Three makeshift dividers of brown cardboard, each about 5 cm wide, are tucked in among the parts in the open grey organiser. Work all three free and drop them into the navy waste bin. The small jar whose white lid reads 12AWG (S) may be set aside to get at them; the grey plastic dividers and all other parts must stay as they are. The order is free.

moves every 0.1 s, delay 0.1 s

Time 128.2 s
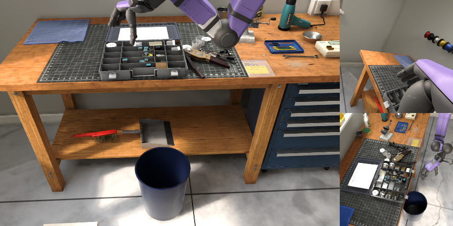C540 R459600474470596500432479570093t515490622i521603619m504605623r487605619l472601598e545602476

hold
R500497500
R500491500e500491500
R500483500e500482500
R500476500e500477500
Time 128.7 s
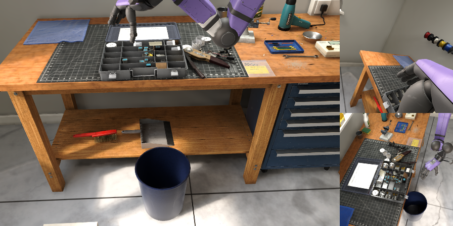C540 R459596474470596500432479570093t515490622i521603619m504605623r487605619l472601598e545599476

R500474500e499478500
R500474500e499478500
R500477500e500478500
R500478500e500478500
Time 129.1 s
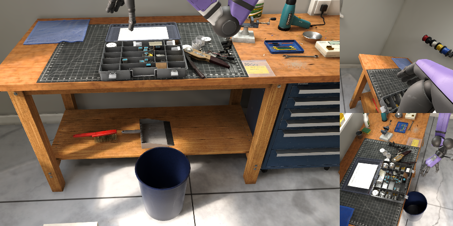C540 R459585474470596500432479570093t515490622i521603619m504605623r487605619l472601598e545590476

R500479500e500479500
R500481500e501479500
R500488500e502481500
hold
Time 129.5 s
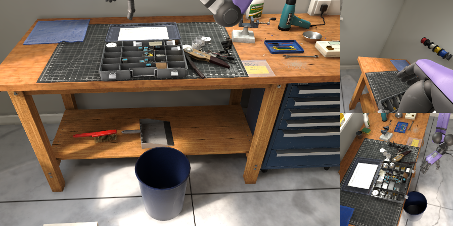C540 R459578474470596500432479570093t515490622i521603619m504605623r487605619l472601598e545583476

hold
hold
hold
hold
hold
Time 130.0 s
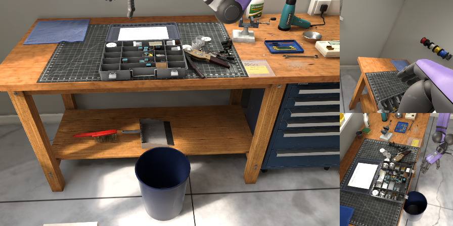C540 R459578474470596500432479570093t515490622i521603619m504605623r487605619l472601598e545580476

Ri498500500m500490501r500496501
Ri497500500m500468497r500473503l501488505
Ri495500500m501443480r501445490l504462505
Rm502447469r503438468l508441489
Rm501466472r504454457l509446470
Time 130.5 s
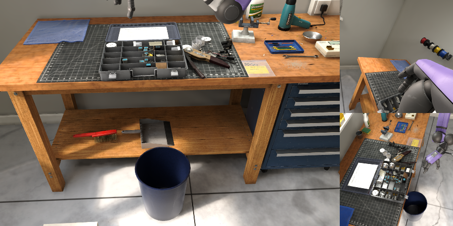C540 R459578474470596500432479570077t515490622i517603619m505561614r488565619l474577605e545580476

Rr503479471l507469472
Rm501494492l504489480
Rm501497494r500499497
Rr500499497
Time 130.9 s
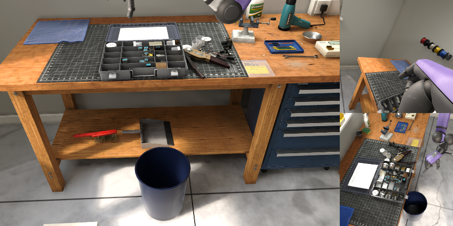C540 R459578474470596500432479570065t515490622i516603619m506538591r491532583l481533575e545580476

R500501499m500499497r500499495l501499497
R501503498499499498500r500499498
R501505497498499497500r500500498
R501507496497498496500
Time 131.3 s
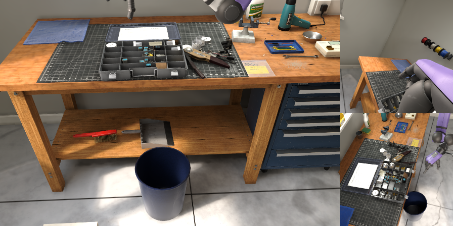C540 R459579474472596499431481570065t515490622i516603619m506536587r491531579l482532571e546580476

R501510494497498495500
R502512492496497494500r500500499
R502513490495496493500
R502515490494496493500
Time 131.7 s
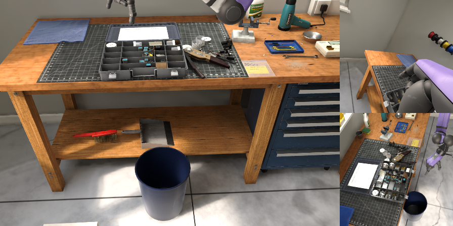C540 R460583471480598493428490568065t515490622i516603619m506536587r491531579l482532570e547581476

R501516489493495493500
R501516489492495493500
R500516490492495493500
R500517490492494494500
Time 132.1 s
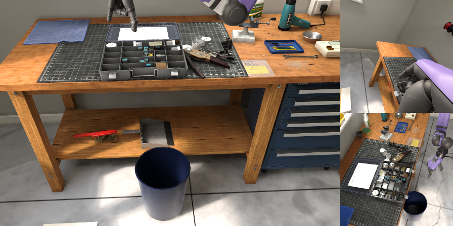C540 R461590466491598482423505564065t515490622i516603619m506536587r491531579l482532570e550582476

R499517491492494495500
R498517493492495496500
R496517496492496497500
R496518499493496499500
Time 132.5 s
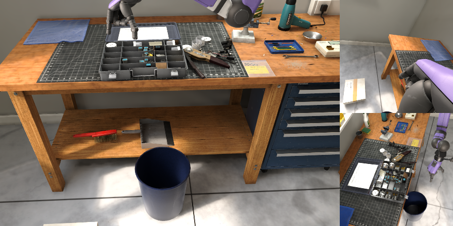C540 R460598462501595469419519555065t515490622i516603619m506536587r491531579l482532570e554584476

R495518503494497500500
R495519507495498501500
R495520511496499502500
R496521516
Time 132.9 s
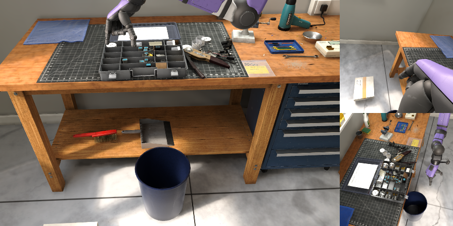C540 R458606464501592461417522551065t515490622i516603619m506536587r491531579l482532570e559585476

R498523522500501502500
R501524527502502503500
R505527531504503502500
R508527533506504501500
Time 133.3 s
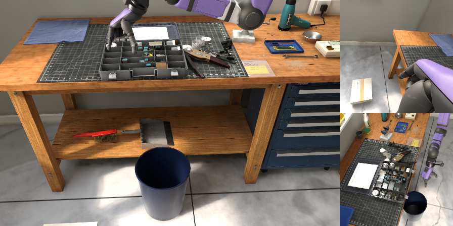C540 R458616474498593463417519553065t515490622i516603619m506536587r491531579l482532570e564586476

R512528535508505500500
R517529537510505498500
R521530537511505497500
R524528535511505496500
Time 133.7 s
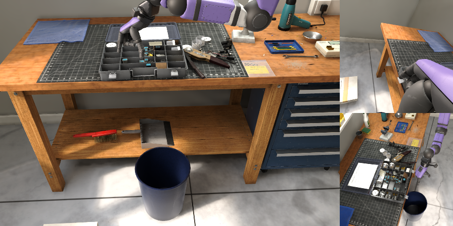C540 R463626487497596473421514559065t515490622i516603619m506536587r491531579l482532570e568587476

R529527535511505494500
R530524533511505493500
R532522530511504493500
R532519527511504492500
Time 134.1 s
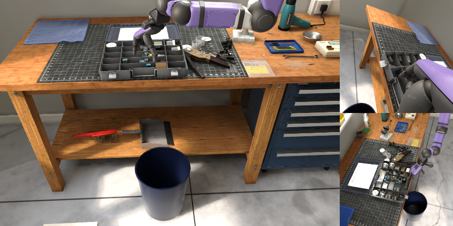C540 R477638503505599490426510567065t515490622i516603619m506536587r491531579l482532570e573588476

R533517524510504492500
R529513521509503492500
R529512518508503492500
R524509514506503493500
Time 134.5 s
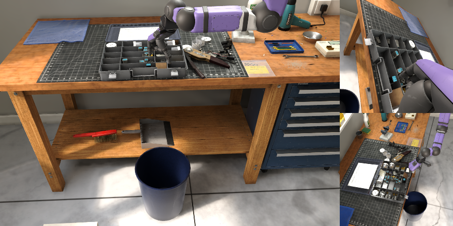C540 R489643512514599501430510571065t515490622i516603619m506536587r491531579l482532570e576588476

R522508511505502494500
R516505509504501495500
R512503506503501496500
R506501503
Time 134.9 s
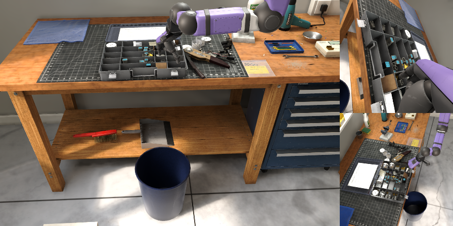C540 R498646516523597507433510574065t515490622i516603619m506536587r491531579l482532570e577588476

hold
hold
hold
R498512502496500496500t500505500i499496501
R497523503493500493500
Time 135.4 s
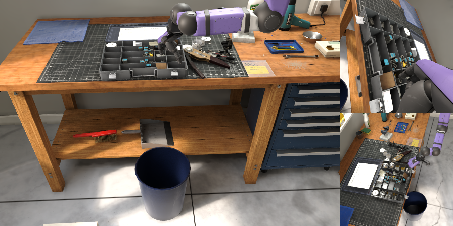C540 R499646517523597507434510574065t515490622i516603619m506536587r491531579l482532570e577588476

R496528504493500493500t500505500
R498528502494500495500t500503500
R499527502t500502500
R500525501t500501500i501504499
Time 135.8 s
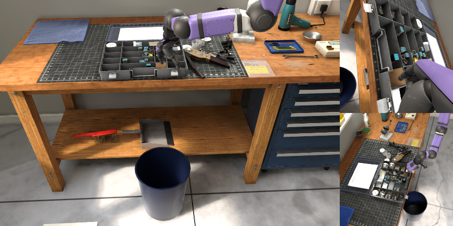C540 R498658518533595498435524572057t515496622i515599620m506536587r491531579l482532570e572587477

R500520501t500509501i500496501m500499499r500499498l501500499
R500514502t500501500i500501500m500500501r500500499l500501500
R499505505t500499500i500498501m500500501
R500499507i500499500m500501500
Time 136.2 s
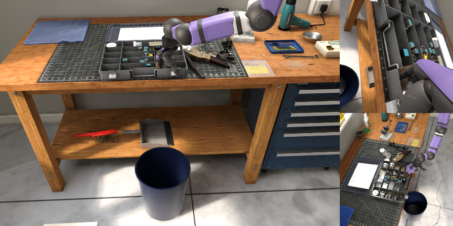C540 R498665518532595498435524572051t515501623i515598620m506536586r491531578l482532570e572587477

R500496509t500507500i500495501m500500498r500500499l501500500
R500496509t500499500i499501500m500500499r500499500l501500501
R499496508r500499500
R499496508m500500501r500499500l500500501
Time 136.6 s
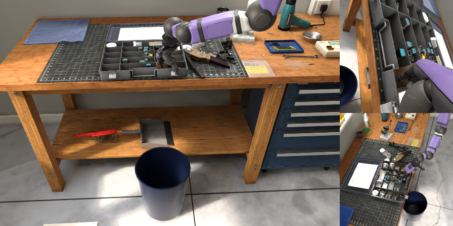C540 R498664521532595498435524572049t515502622i516595621m506536586r491531578l482532570e572587478

Rr500500499
R500499502
hold
hold
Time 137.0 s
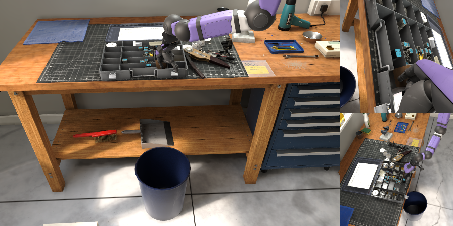C540 R498663523532595498435524572054t515497622i515597620m506536587r491531578l482532570e571587478

R500494496t500507500i500492502
R500487492500501501500t500510499i500489502
R499481493501503503500t500510500i500489502
R500480498503505505500t500510500i500489501
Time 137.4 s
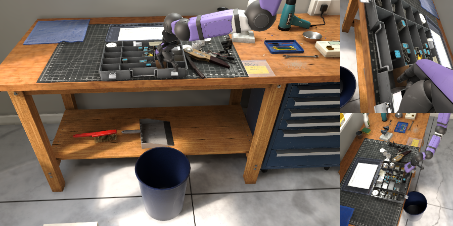C540 R497660521531595497436523573043t515504622i515589622m506536587r491531578l482532570e572587477

R498482505505507508500t500508500i500488500
R497487509507509511500t500507500i500486500
R494493513509510513500t500505500i500487500
R493497514510510513500t500505500i500489500
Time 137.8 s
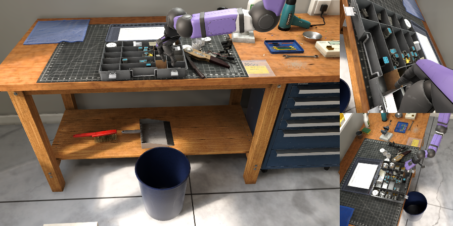C540 R496653523521598501441511580028t515513622i515576623m506536587r491531578l482532570e575588477

R493499515510510513500t500506500i500494500
R493500515510510513500t500508500i500495500
R492500515510510513500t500508500
R492500515509510512500t500511500
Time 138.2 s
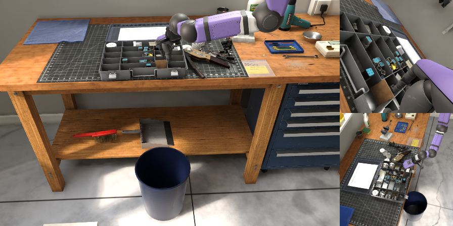C540 R493653530503599514453490588016t515520622i515566623m506536587r491531578l482532570e577588476

R494500512508508510500t500504499i501494499m500500499
R496500508506506507500t501514495i502484496m500499497r500499497l501500498
R498501504503503504500t500502499i500498500m500500501r500500499l501500500
Rt501511497i501494498m500499499r500500498l501500499
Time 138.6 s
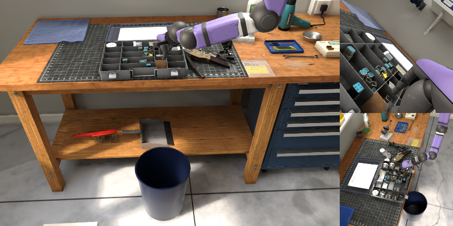C540 R490653535491596526467473590000t516533620i517555621m506536585r491531577l482532569e575588476

Rt499498502i498510502m500501502r500501501l500500502
hold
R500501500t499495502
R500508500
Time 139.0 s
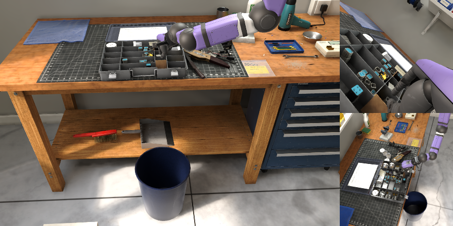C540 R489653536490596526467472590001t515533621i516562622m506536587r491532578l482532570e575588476

R499515499
R499516499
R499514499
R500513500
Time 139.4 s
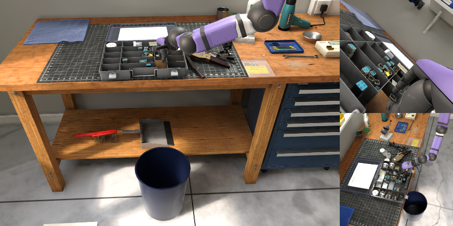C540 R489658535490596526467473590004t515532622i516564622m506537587r491532578l482532571e573587476

R500511500
R501506500
hold
hold
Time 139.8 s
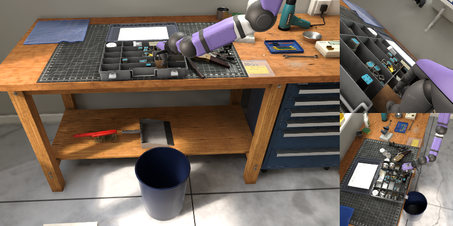C540 R489662535491596526467473590004t515531622i516564622m506537587r491532578l482532571e572587477

hold
Rt500505500i500496499
hold
Rt500505500i500498500
Rt500504500i499503500
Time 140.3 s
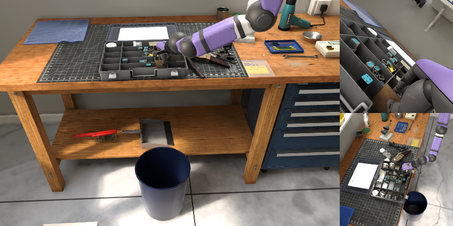C540 R489662535490596526467473590000t515535622i516560622m506537587r491532578l482532571e572587477

Rt500503500
Rt500504500i500497499
Rt500499500
Rt500498500i500497500
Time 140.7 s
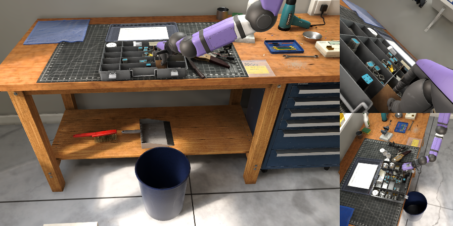C540 R489662535490596526467473590000t515538622i516561622m506537587r491532578l482532571e572587477

Ri499504501
hold
Ri500498500
hold
Ri501495499
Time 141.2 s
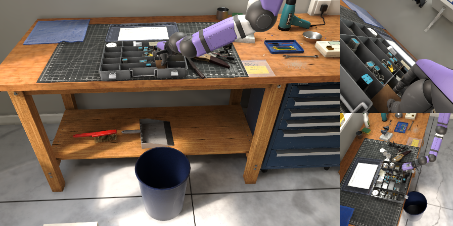C540 R489662535490596526467473590000t515536622i516561622m506537587r491532578l482532571e572587477

Ri501495499
hold
hold
Rt500504499m500499499
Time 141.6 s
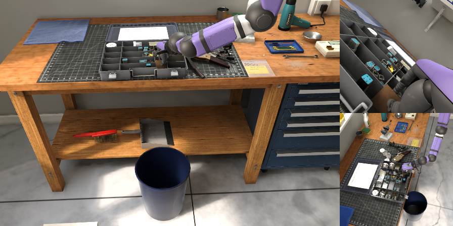C540 R489662535490596526467473590000t515536622i517557621m506537587r491532578l482532571e572587477

Rt501508497i501494498m500498497r500499497l501500498
Ri501495499m500498496r500499496l502499496
Rt501506498i501494498m500498496r500499496
Rt500506498i501493498m500498496r500499496l502499496
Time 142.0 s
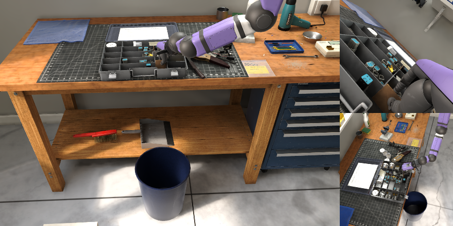C540 R489662535490596526467473590000t515539621i517556621m506535584r492531576l482531568e572587477

Rm500498496r500499496l502499496
Rt500507498i501492498m500498496r500499496l501499496
R499499500t500509497i501491497m501499496r500499496l501499496
R500497500i501491497m501499496r500499496
R500496500t501510497i502490497m501499496r500499496l501500498
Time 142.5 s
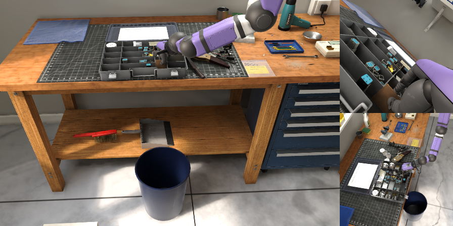C540 R489662535491596526467473590000t515539621i517555621m506533580r492530572l484530562e572587477

R500492499t500510497m500499496r500499496l500501498
R500487499m500499496r500499496
R500480499t500511496m500499496r500500496l500501499
R501475499t500512496m500499496r500500496l500501499
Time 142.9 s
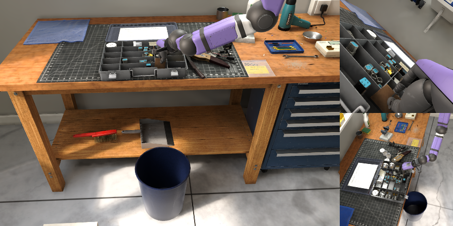C540 R489658535490596526467473590000t516539622i518552620m507532576r492529568l483530559e573587476

R501472498m500500496l500501499
R500473498t500512495i501492497r500500497
R500480499m500501498
R500491499t501513495i501490496m500500498l501500500
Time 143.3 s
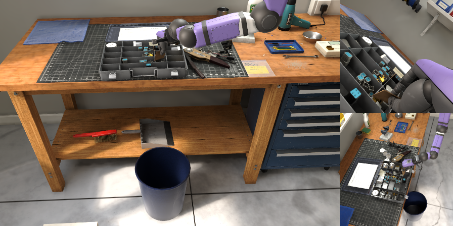C540 R489647534490596526467473590000t515540622i518552620m507532571r492529565l483531557e576588476

R500498500
hold
hold
R502499491501497502500
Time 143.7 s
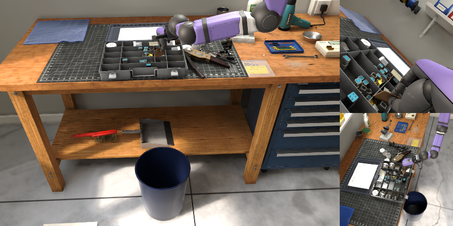C540 R489645534490596526467473590000t514541621i517552620m507532570r492529564l483531556e576588476

R503497481502492505500t503513495
R506496471502488508500
R506495466502485510500
R506495463502484511500
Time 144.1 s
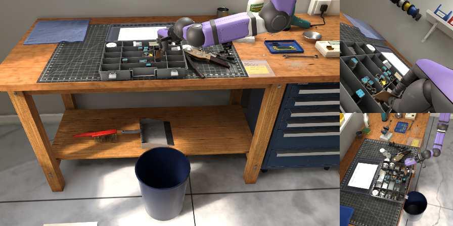C540 R490643526480594526459467585000t514541622i517552620m507532570r492529564l483531556e590588476

R506495463502483511500
R505495463502483511500
R506496463503483510500
R506499463503483510500
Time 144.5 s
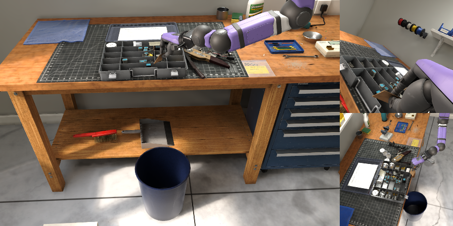C540 R492641510460589522446457572000t515541622i517552620m507532570r492529564l483531556e605585481

R506503463502483509500
R506511464502482507500
R505519465502481505500
R505531469502481501500
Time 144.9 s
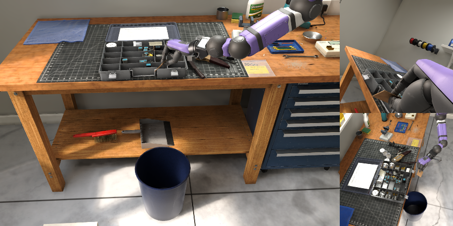C540 R494643495446583514435448555000t515541622i517552620m507532570r492529564l483531556e611583488

R504542474502483497500
R502550482502486493500
R501554489502489490500
R501556495502491488500
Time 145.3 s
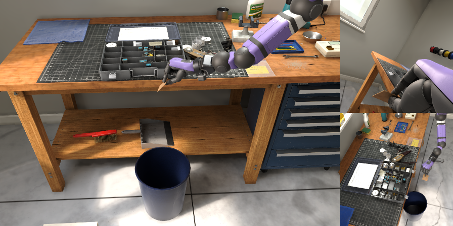C540 R495661485448586504421451538000t515541622i517552620m507532570r492529564l483531556e608584482

R500557498502492487500t504514495i502491497
R500556499502493487500
R499553499503493487500
R500543500502495489500
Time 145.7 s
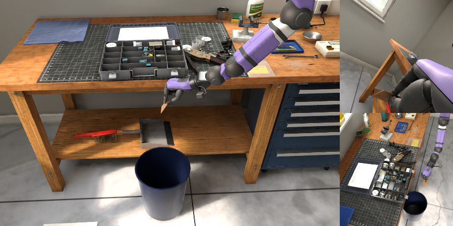C540 R496682484462592502412463528000t515541622i518553620m507532570r492529564l483531556e598587477

R500530500501496493500
R502516499501498496500
R501506500
R500501500500500499500
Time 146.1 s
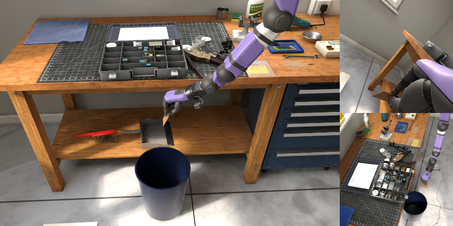C540 R496696483472596503407472522000t515541622i518552620m507532570r492529564l483531556e585588476

hold
hold
hold
R500501500
R500505500e500504500
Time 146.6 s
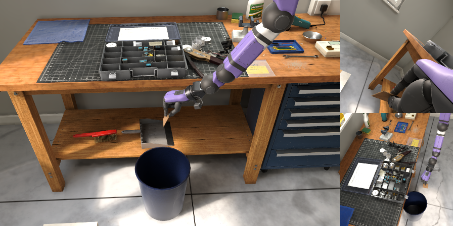C540 R496696483473596503406473522000t515541622i518552620m507532570r492529564l483531556e585588476

R500509500e500509500
R500512500e502513500
R500515500e501516500
R500519500t503514494e501519500
